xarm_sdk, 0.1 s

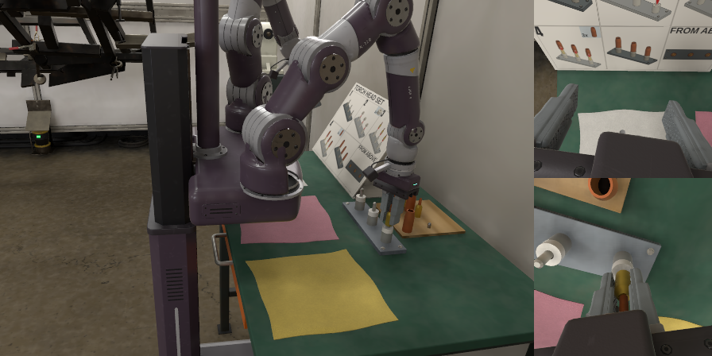R 374 -113 900, -1 0 -100, 49 -87 0, 17. L 295 366 1077, 47 3 -88, -12 -99 -9, 94. Base. Camera -97 -981 1414, 17 90 -41, 99 -16 4
right.set_servo_cartesian([373.9, -112.8, 899.8, -179.9, 0.3, 29.6])
right.set_gripper_position(157)
left.set_servo_cartesian([294.6, 366.4, 1076.8, -173.9, -27.5, -9.6])
left.set_gripper_position(850)
base.move(0.0, 0.0, 0.0)

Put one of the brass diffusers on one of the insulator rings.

right.set_servo_cartesian([374.4, -112.2, 895.5, -179.9, 0.3, 29.6])
right.set_gripper_position(114)
left.set_servo_cartesian([295.1, 366.5, 1076.6, -173.9, -27.5, -9.6])
